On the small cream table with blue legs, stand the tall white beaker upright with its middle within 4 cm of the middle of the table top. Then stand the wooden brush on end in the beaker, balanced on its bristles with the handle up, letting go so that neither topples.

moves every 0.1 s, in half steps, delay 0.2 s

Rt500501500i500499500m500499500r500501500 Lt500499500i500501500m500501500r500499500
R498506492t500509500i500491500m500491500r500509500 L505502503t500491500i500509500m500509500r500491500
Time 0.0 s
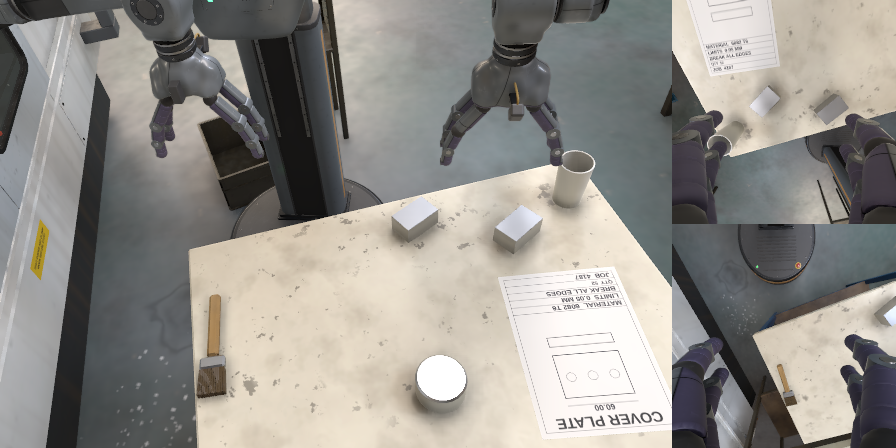C549 R427652435500600500599500487151t522413676i522587676m478587676r478413676e330601482 L549661424500600500401500512151t522588676i522412676m478412676r478588676e572590528

R496516477t500512500i500488500m500488500r500512500 L516506509t500488500i500512500m500512500r500488500
R494528458500496500500t500511500i500489500m500489500r500511500 L529512514t500489500i500511500m500511500r500489500
R490538440500492500500t500507499i500490499m500490499r500510499 L542520519t500493500i500511500m500511500r500489500
R487548429500492500500t500505500i500489500m500489500r500511500 L552524522t500495500i500511500m500511500r500489500
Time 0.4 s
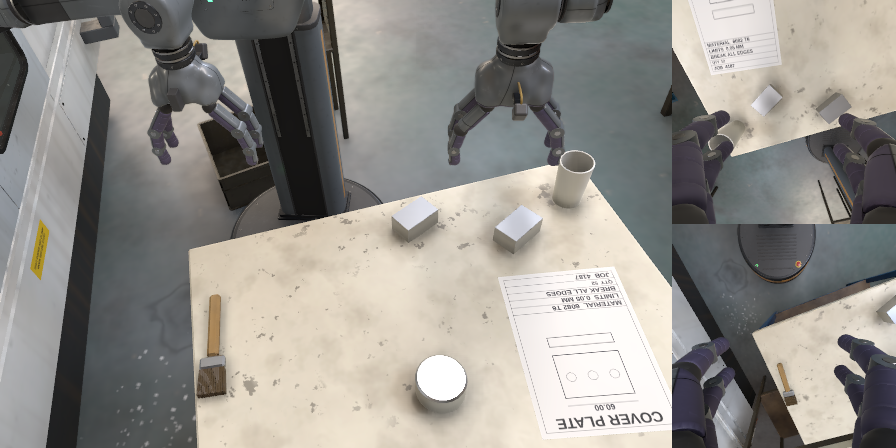C549 R426655431500600500599500488134t522423676i522577676m478577676r478423676e331602481 L551662425500600500401500512135t522577676i522423676m478423676r478577676e572591529

R487552424498490499500t500505500i500489500m500489500r500511500e521522487 L559526526t500495500i500511500m500511500r500489500
R488554423498490499500t500507500i500488500m500488500r500512500e526516487 L562528528t500494500i500511500m500511500r500489500
R486554422497490501500t500508500i500489500m500489500r500511500 L561528529t500493500i500511500m500511500r500489500
R485556423497490501500t500508500i500489500m500489500r500511500 L561528529t500492500i500511500m500511500r500489500
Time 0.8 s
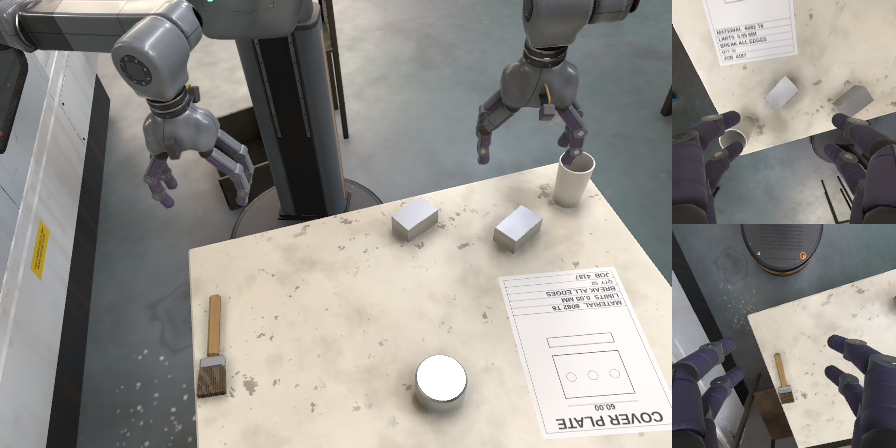C549 R424665415500600501600500495113t522431676i522563676m478563676r478437676e335607479 L564667430500600500401500512114t522569676i522436676m478436676r478564676e572588535

R487558424498490499500t500508500i500488500m500488500r500512500 L564526529t500491500i500512500m500512500r500488500
R488562427498490499500t500509500i500488500m500488500r500512500 L562528528t500491500i500510500m500510500r500490500
R489566430497488501500t500509500i500488500m500488500r500512500 L561528527t500491500i500505500m500505500r500495500
R488568439497490501500t500509500i500488500m500488500r500512500e543526488 L556526527t500491500i500503500m500503500r500497500
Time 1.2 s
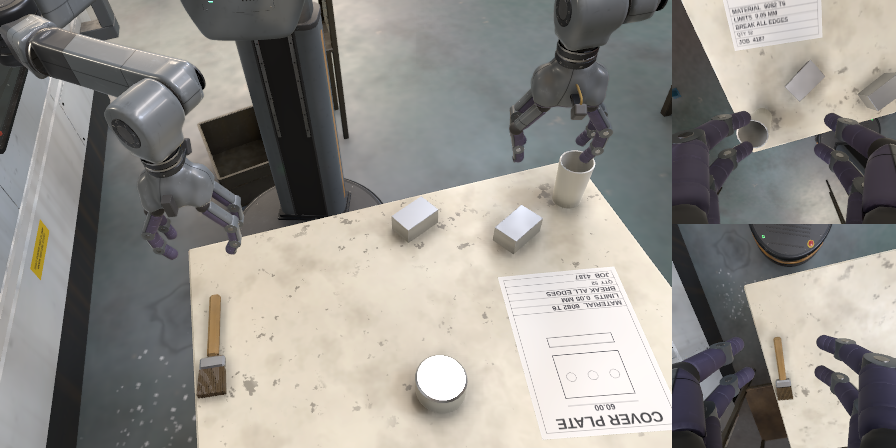C549 R421678398500600501600500503088t522442676i522549676m478549676r478451676e343612475 L578674437500600500401500512089t522559676i522450676m478450676r478550676e572585540

R490566451498492499500t500511500i500488500m500488500r500512500e537522491 L549522523t500491500
R494554465t500512500i500495500m500495500r500505500 L537514516t500498499i500509499m500509499r500491499
R496540479497498501500t500512500i500495500m500495500r500505500 L524510511t500488498i500522496m500522496r500478496
R499520490t500512500 L512504507t500498500i500499500m500499500r500501500
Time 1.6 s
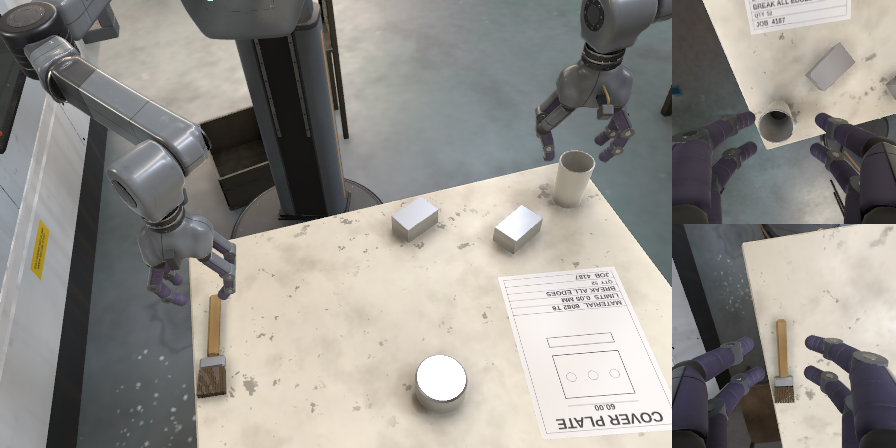C549 R418693386500600502599500510061t522455676i522535676m478535676r478465676e353618472 L590679442500600500401500512073t522547676i522454676m478454676r478546676e572584543

R499508497t500507499i500486497m500486497r500514497
R500500500t500503500i500499500m500499500r500501500
R500500500498500499500t500501500
Li500498500m500498500r500502500
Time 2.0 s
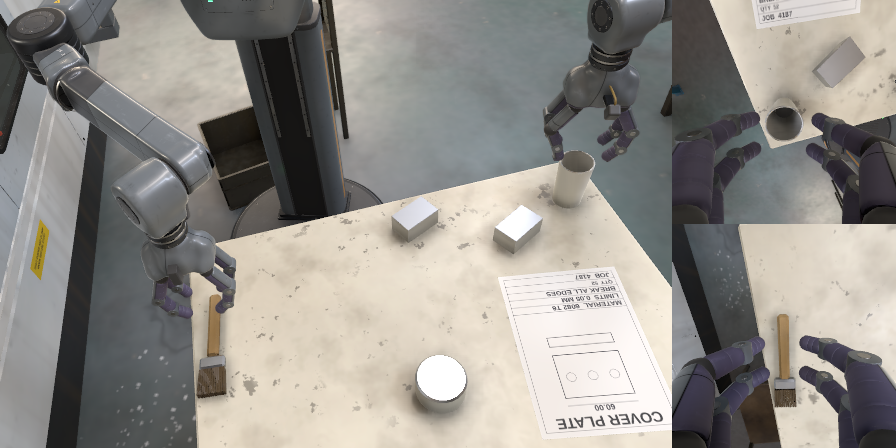C549 R418697384500600501599500511039t522468676i522526675m478526675r478474675e356621472 L592680443500600500401500512067t522544676i522458676m478458676r478542676e572585543

Ri500499500m500499500r500501500 Lt500499500i500501500m500501500r500499500
R499510502t500505500i500496500m500496500r500504500 L499510502t500497500i500504500m500504500r500496500
R497528501 L497528501t500493499i500510499m500510499r500490499
R498546499500498500500t500501500i500499500m500499500r500501500 L498542499t500499500i500500499m500500499r500501500
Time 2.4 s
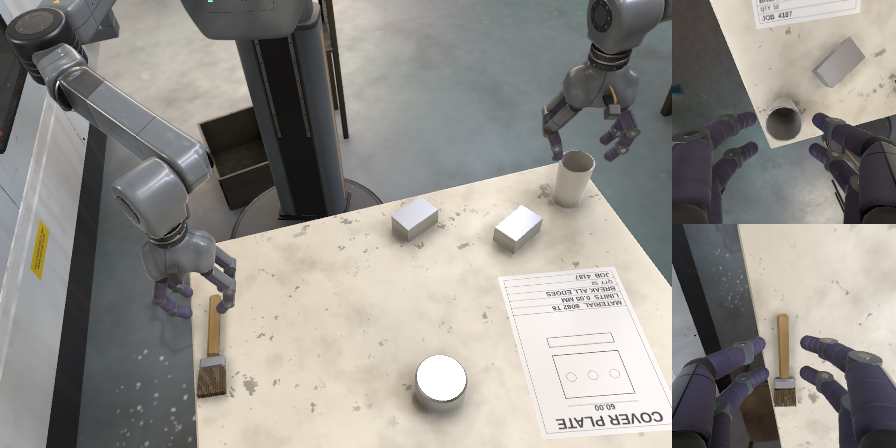C549 R418697383500600500599500511042t522468676i522530676m478530676r478470676e355621472 L592680443500600500401500512069t522544676i522456676m478456676r478544676e572585543

R499558497t500504499i500493498m500493498r500507498 L498550499t500502500i500497500m500497500r500503500
R500554500t500504500i500496500m500496500r500504500 L500548500
R499536502i500496500m500496500r500504500 L500536500t500499500i500500501m500500501r500499500
R497520501t500504501i500497501m500497501r500503501 L499520502t500490500i500510500m500510500r500490500
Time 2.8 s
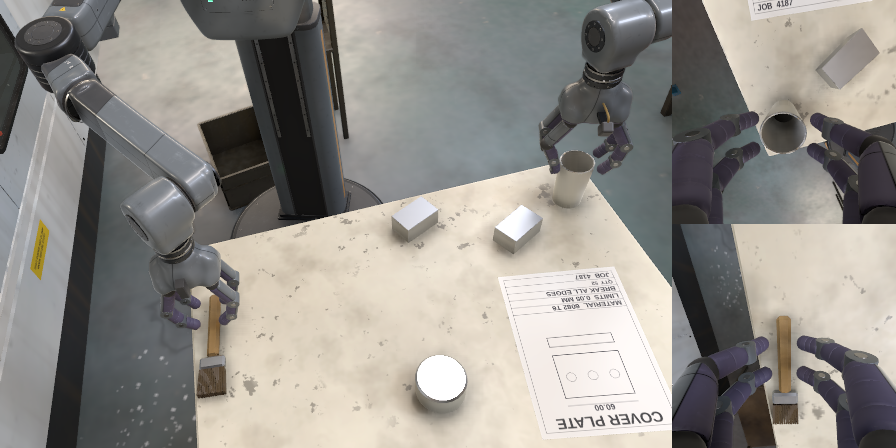C549 R418708383500600500599500512031t522474675i522524675m478524675r478476675e357626472 L592690443500600500401500512065t522542676i522458675m478458675r478542676e572587541

R497508501t500504500i500496500m500496500r500504500 L497508501t500488500i500512500m500512500r500488500
R500504500t500505500i500496500m500496500r500504500 L499502502t500489500i500511500m500511500r500489500
Rt500505500i500495500m500495500r500505500 Lt500496499i500507499m500507499r500494499
R500500500t500505500i500496500m500496500r500504500 L500500500t500491497i500514496m500514496r500486496
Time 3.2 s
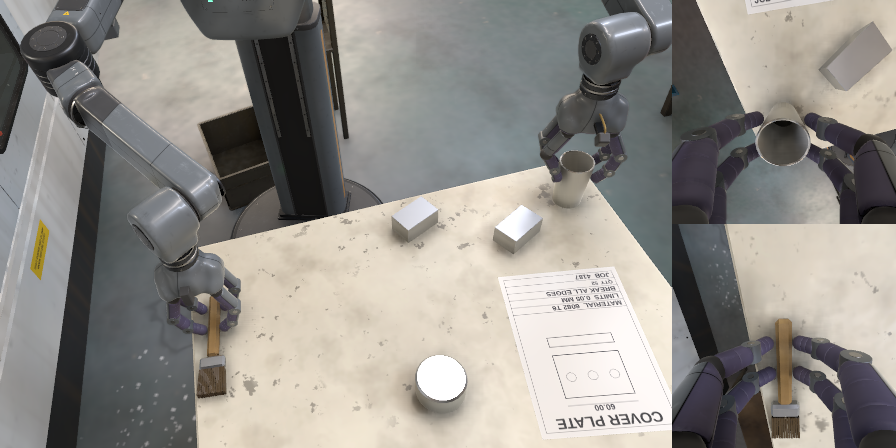C549 R418712383500600500599500512022t522479676i522520676m478520676r478480676e358629472 L592694443500600500401500512047t522533676i522466676m478466676r478533676e573589540

Rt500502499i500498499m500498499r500502499 Lt500485495i500522493m500522493r500478493
Rt500507497i500489496m500489496r500511496 Li500522493m500522493r500478493
Rt500513494i500481491m500481491r500519491
Rt500515493i500478490m500478490r500522490
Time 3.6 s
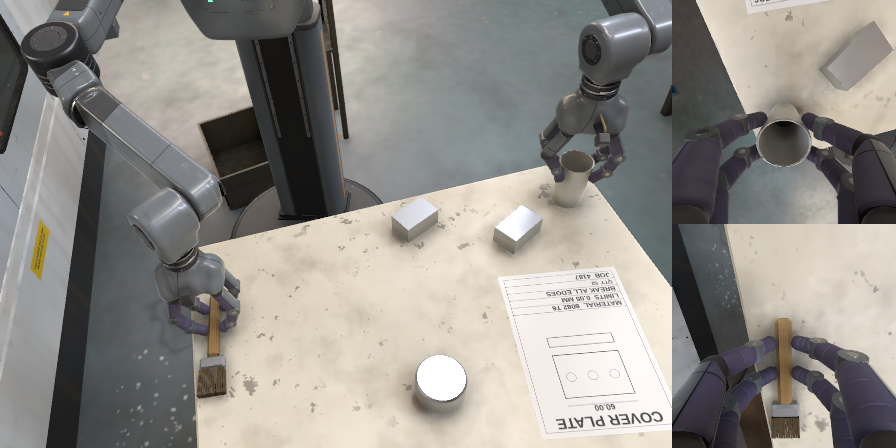C549 R418712383500600500599500512017t522482676i522519676m478518676r478482676e358629472 L592694443500600500401500512041t522530675i522470675m478469675r478531675e573589540

hold
Rt500514494m500479491r500521491
Ri500479491
R500494500e497488501 L500496500
R502478501 L500482500
R504456500501502498500 L497464498
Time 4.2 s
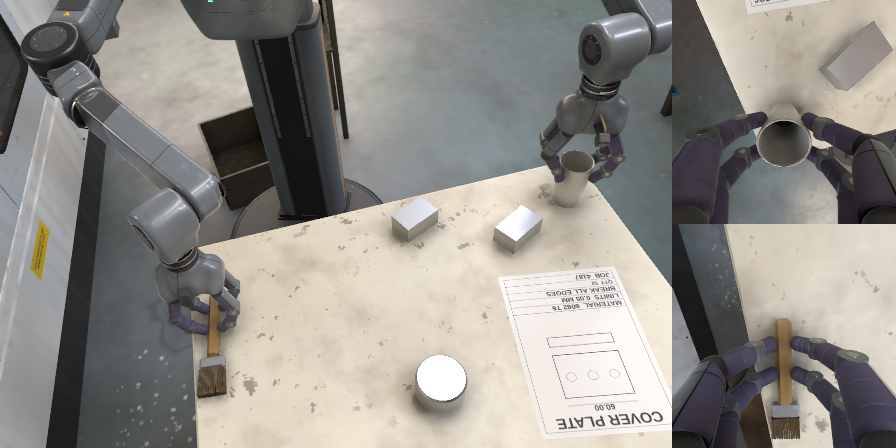C549 R418712383500600500599500512015t522483675i522517675m478517675r478483675e358629472 L592694443500600500401500512041t522530675i522470675m478470675r478531675e573589540

R514432499503504495500 L487444490
R524418497507508492500 L473434478
R527428497512516486500 L456444460
R525446496516522479500 L441466445
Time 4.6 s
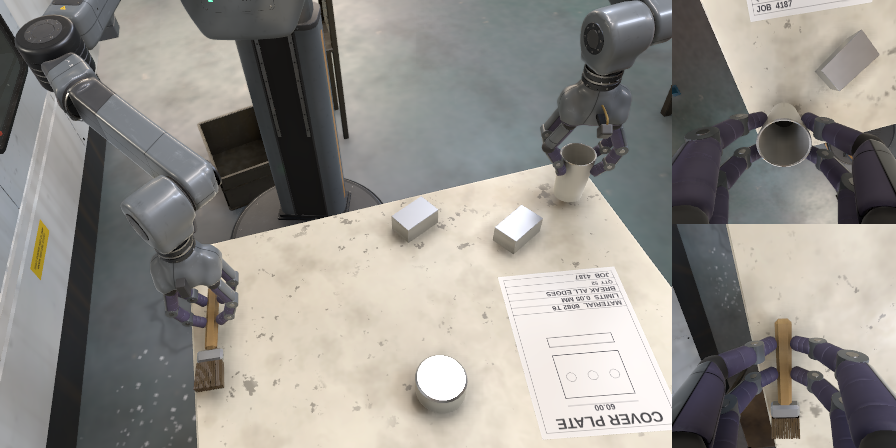C549 R420703383502600501599498510015t522483675i522517675m478517675r478483675e357624472 L591687442500600500401500512041t522530675i522470675m478470675r478531675e572587541

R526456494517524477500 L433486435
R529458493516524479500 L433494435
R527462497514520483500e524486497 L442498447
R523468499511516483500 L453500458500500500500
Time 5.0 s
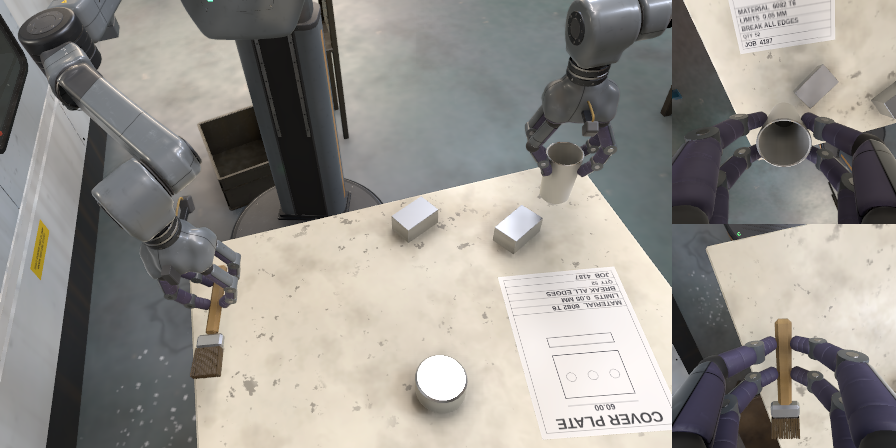C549 R426690383517598510599484494015t522483675i522517675m478517675r478483675e362621471 L579679431500600500401500512041t522530675i522470675m478470675r478531675e573592535

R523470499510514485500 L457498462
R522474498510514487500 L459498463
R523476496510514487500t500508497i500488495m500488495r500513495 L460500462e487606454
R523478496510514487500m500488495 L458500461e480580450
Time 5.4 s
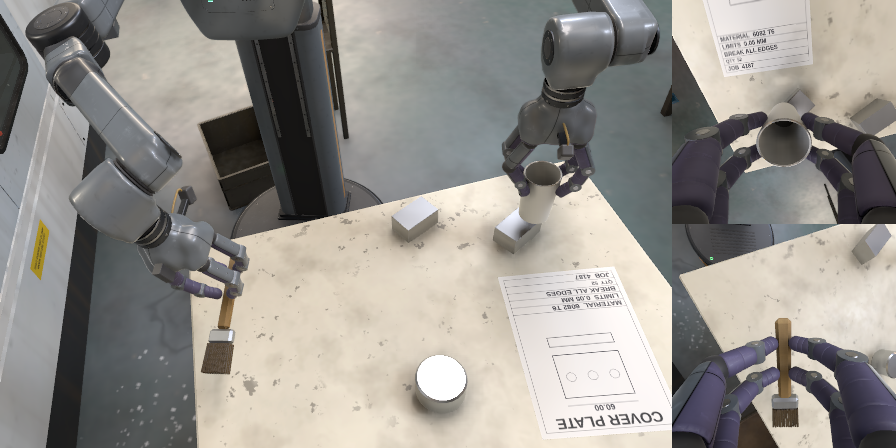C549 R433682382531594517594473478000t522491672i522507671m478507671r478492671e367619470 L567678421500600500401500512041t522530675i522470675m478470675r478531675e575610526

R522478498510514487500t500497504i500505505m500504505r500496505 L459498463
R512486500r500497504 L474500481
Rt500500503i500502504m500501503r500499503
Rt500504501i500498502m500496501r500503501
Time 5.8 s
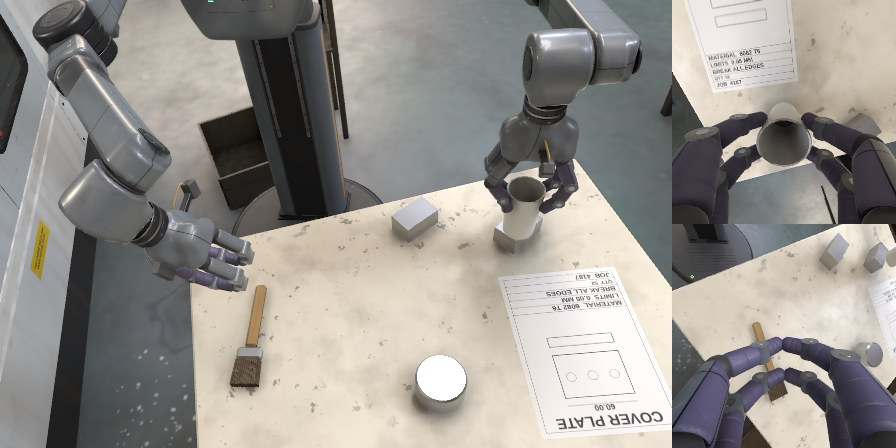C549 R438677382542589519588466466000t522491673i522507672m478508673r478492673e371618470 L559679412500600501401500512041t522530675i522470675m478470675r478531675e571629516

R501500503t500496500i500505500m500505500r500494500 L498498499
R499508506497498505500t500486500i500515500m500514500r500485500 L486498488
R499520511493496508500t500478500i500522500m500522500r500478500 L471500475
R498526515489492512500i500517500m500517500r500483500 L451500457
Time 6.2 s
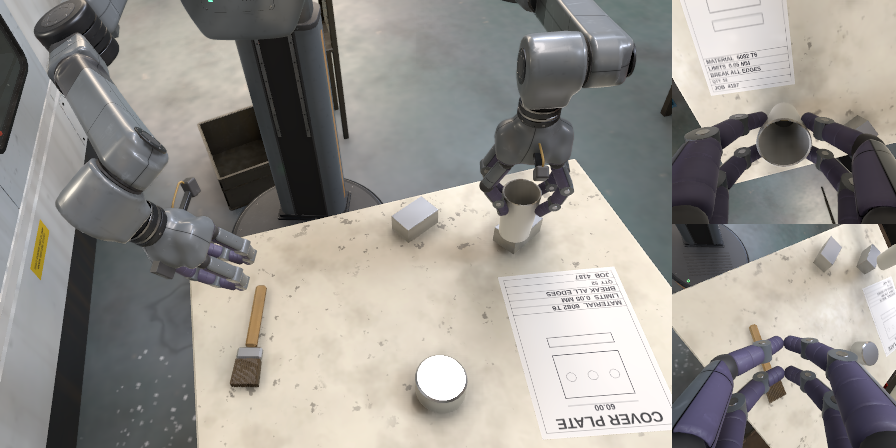C549 R439676382542589519588466466004t522488676i522511676m478512676r478488676e370618470 L557678411500600500401500512041t522530675i522470675m478470675r478531675e570631514

R497528517488488518500 L436498442
R500532516485486524500 L428498435
R501536514485486524500 L426500432
R502536513485486524500 L424500431
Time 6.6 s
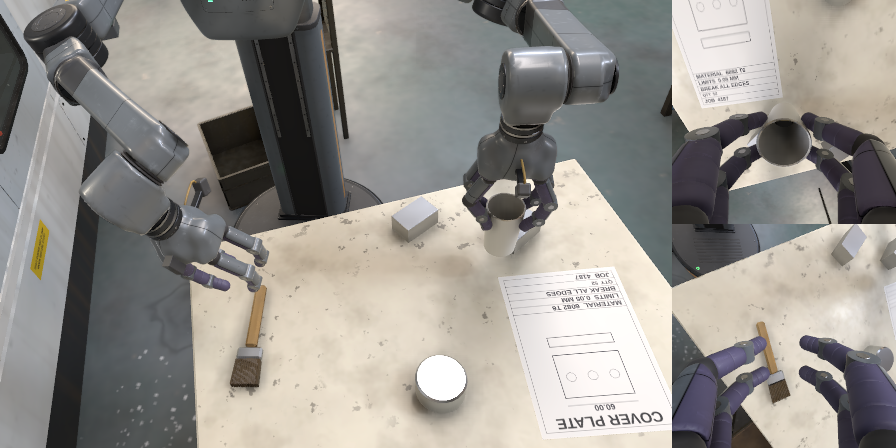C549 R438682385532593515592472473042t522469676i522530676m478530676r478470676e365620470 L548678402500600501401500512041t522530675i522470675m478470675r478531675e564638504

R501536510485486524500 L424500431
R502534508487486523500 L424504431
R503530506488488521500e518494496 L427514434
R503526504491490516500 L441534445
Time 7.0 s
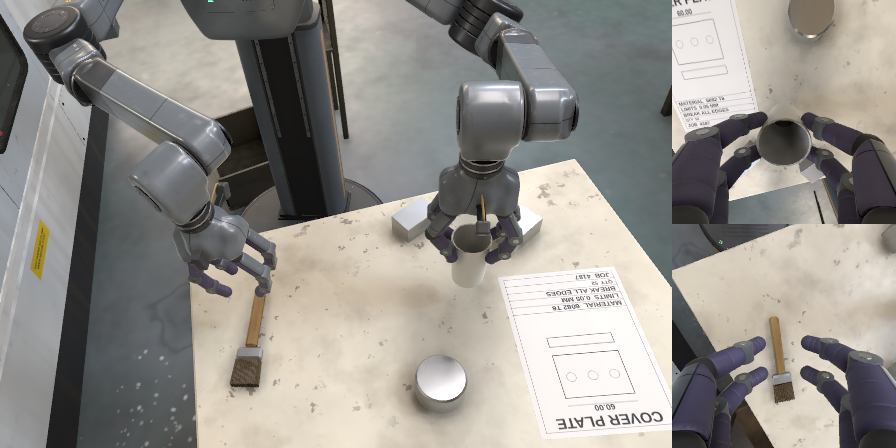C549 R438691387511599505599490487044t522468676i522531676m478531676r478469676e366621470 L529679385500600501401500512041t522530675i522470675m478470675r478531675e547641483

R501522503494494510500 L458550461
R501514503 L479550479
L496538495
L501520503
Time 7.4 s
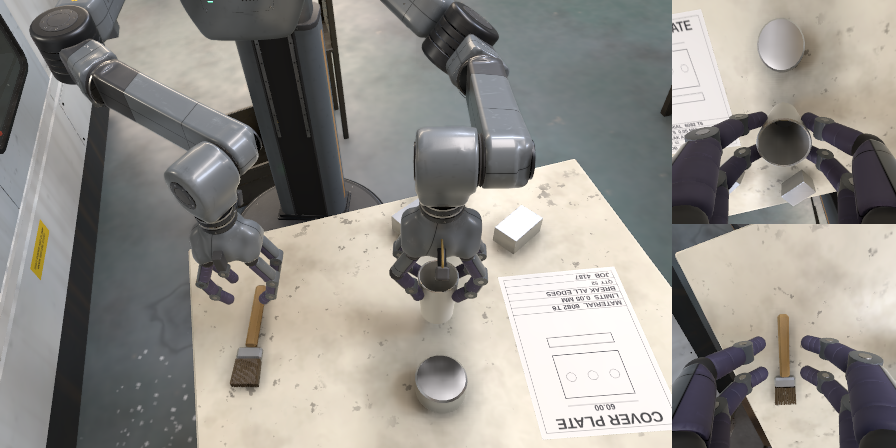C549 R438697387500600500600500494044t522468676i522531676m478531676r478468676e368621470 L517687374500600501401500512041t522530675i522470675m478470675r478531675e537642475

L501506503
hold
hold
R500520500t500505500i500496500m500495500r500504500 L500506500
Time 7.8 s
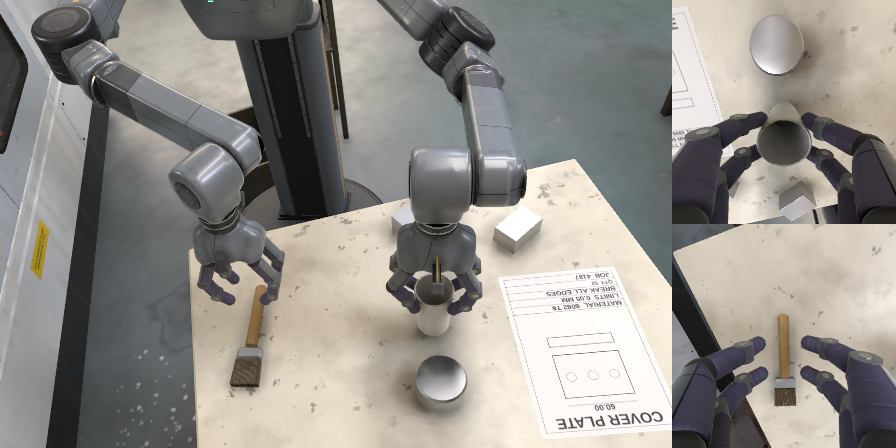C549 R438697388500600500600500494044t522468676i522531676m478531676r478468676e368621470 L517691374500600500401500512041t522530675i522470675m478470675r478531675e538644476

R500540500t500504499i500496499m500495499r500504499 L500514500
R500554500502500501500t500509498i500488497m500488497r500512497 L500516500
R499558497t500505500i500495500m500495500r500505500 L500514500t500490497i501515495m501516495r501484495
R498548499t500504501i500497501m500497501 L499510502t500496499i500505499m500505499r500494499
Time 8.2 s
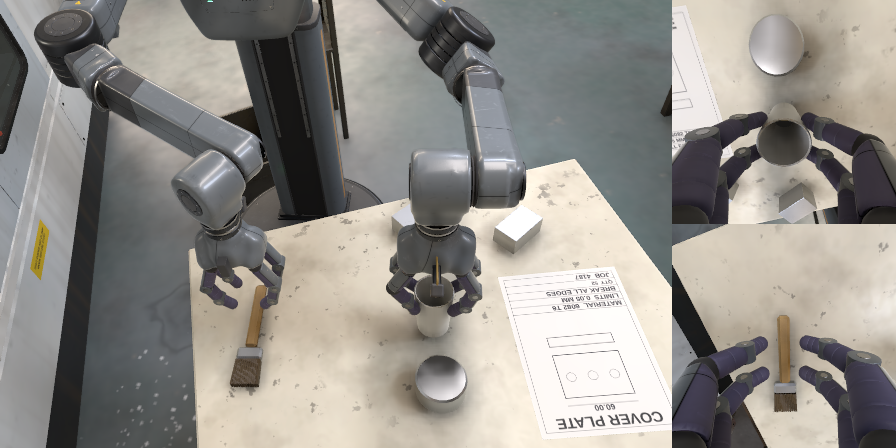C549 R438701388500600500600500494038t522472676i522529676m478528676r478471676e368623470 L517692374500600500401500512041t522530675i522470675m478470675r478531675e538644476

R499530502t500503501i500498502m500498502r500502502 L499506502t500501500i500499500m500499500r500501500
R499514502t500505500i500496500m500496500r500504500 Lt500502500i500498500m500498500r500502500
R500506500t500506500i500495500m500495500r500505500 Lt500503500i500497500m500497500r500503500
Rt500505500i500495500m500494500r500505500 Lt500504500i500497500m500496500r500504500
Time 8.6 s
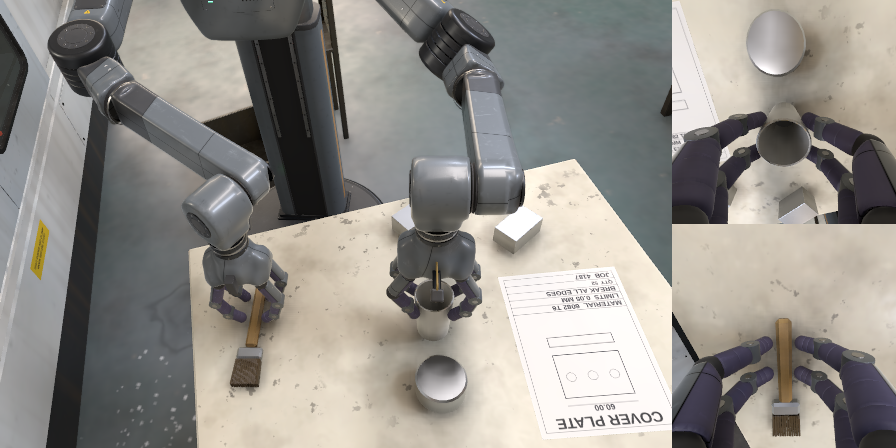C549 R438712387500600501600500494026t522478676i522523676m478522676r478477676e371628471 L517695374500600500401500512043t523531675i522468675m478468675r478532675e538645477

Rt500501500i500495500m500499500r500505500 Lt500513500i500487500m500488500r500513500
Ri500500499r500501500 Lt500516500i500484500m500484500r500516500
Rt500508497i500491496m500490496r500508496
Rt500514495i500483493m500481493r500517493 Li500493500
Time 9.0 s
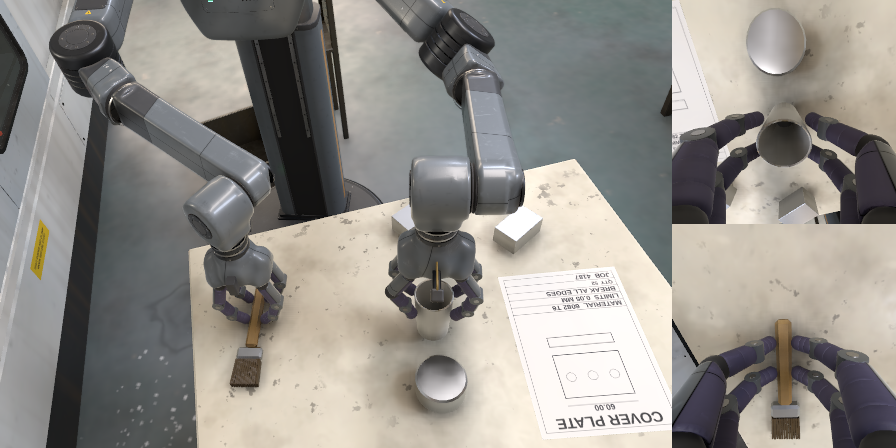C549 R438712387500600500600500494018t522482677i522519676m478519677r478481676e371629471 L517695374500600500401500512055t523538675i522463675m478463675r478538675e538645477

Rt500518492i500476490m500475489r500522490
Rt500516493 Lt499501501
Rm500477490
R500496500 L500496500
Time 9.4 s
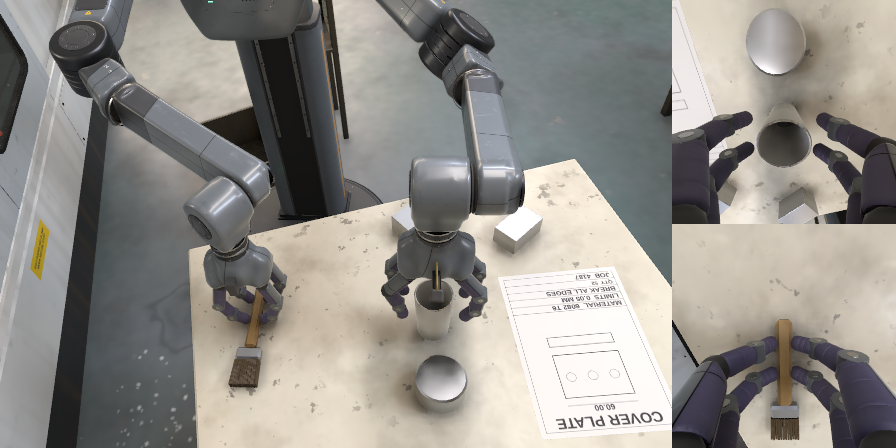C549 R438712387500600500600500494015t522484676i522518675m478517676r478483675e371629471 L517695374500600500401500512080t523550675i522450675m478450675r478550675e538645477

R502480501e497484498 L500486500e497502501
R504458500e494476499 L499474502
R511432497503504495500e499468497 L501454503
R518418496506508490500 L509438505
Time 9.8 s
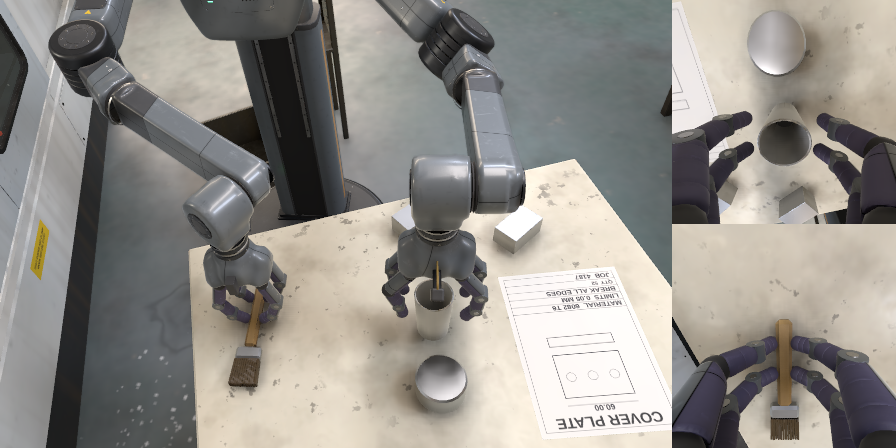C549 R438711387500600501600500494014t522484676i522518675m478517676r478483675e371627471 L517693374500600500401500512081t522550676i522450675m478450675r478550675e537645477

R523424496510514485500 L532440516
R523440496514520478500 L557448525
R523448495516524475500 L577468534
R526452494516524475500 L586486539
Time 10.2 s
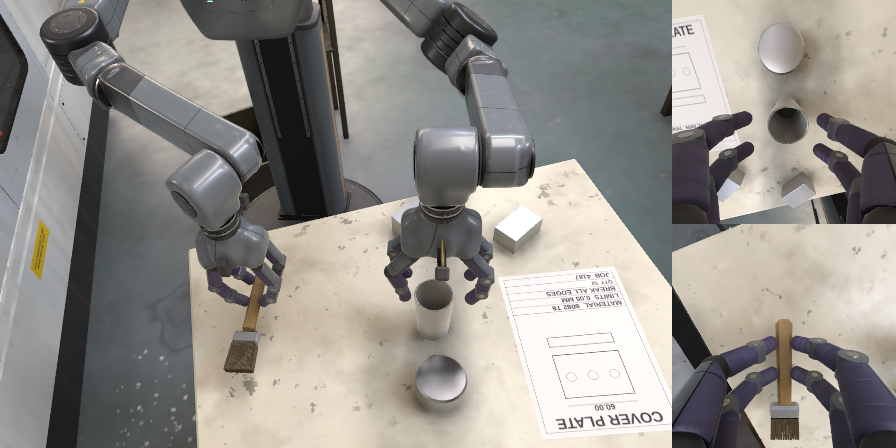C549 R442695387507600505599493487014t522484676i522518675m478517676r478483675e372621470 L520682375500600500401500512081t522550676i522450675m478450675r478550675e540641477

R529452493515524476500 L590494540
R531452494514524476500 L586492539e540496543
R531454494515524474500 L581494536
R532456492516524475500 L571494533
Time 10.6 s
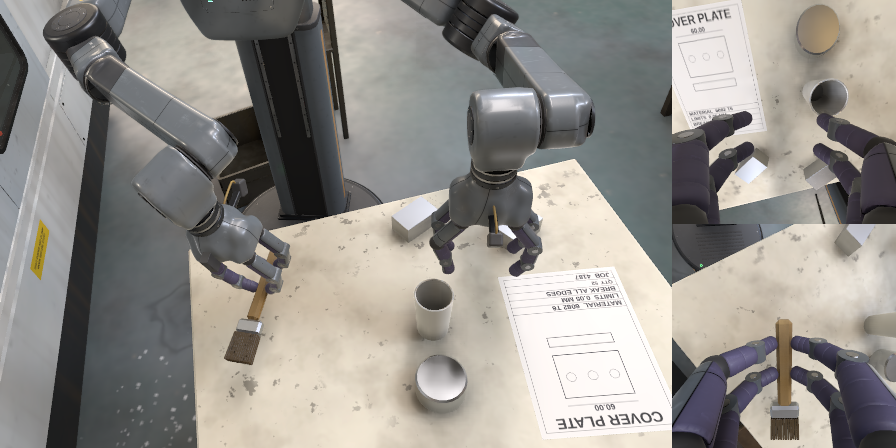C549 R448684385528595513592478468014t522484676i522518675m478517676r478483675e375620470 L539677383500600500401500512081t522550676i522450675m478450675r478550675e550639485

R536458493516522475500 L553494525
R540458495515522474500 L532498516500500500500
R540460495514524476500e495496497 L517500507
R539462492514524476500
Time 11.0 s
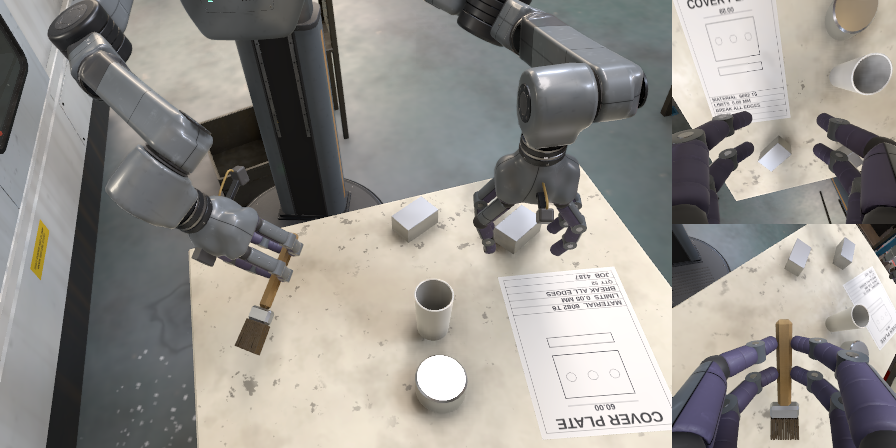C549 R458672384551584518577465446014t522484676i522518675m478517676r478483675e377619470 L555676390500600500401500512081t522550676i522450675m478450675r478550675e558637494

R539462492515524474500 L497498501
R542466494516524475500
R545468493516524475500
R547470494515524474500
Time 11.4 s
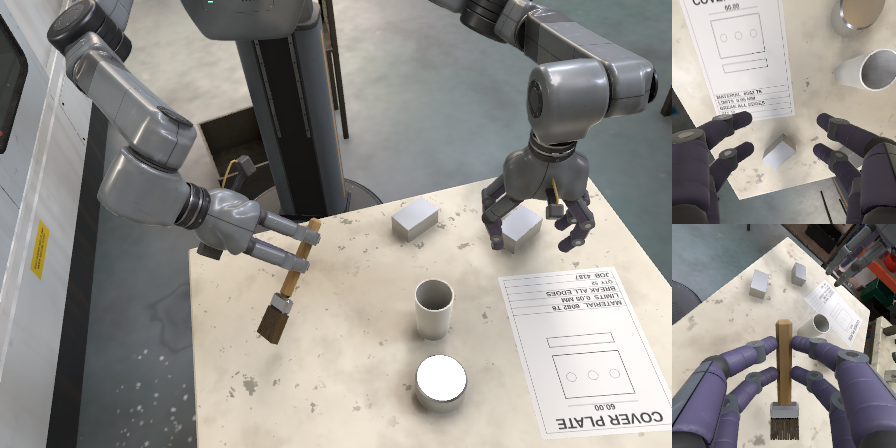C549 R467665382566573516561460431014t522484676i522518675m478517676r478483675e376619470 L556676391500600500401500512081t522550676i522450675m478450675r478550675e558637494

R547472494515524474500
R546474496515524474500
R546476496515524474500e477524504
R545478493515524474500
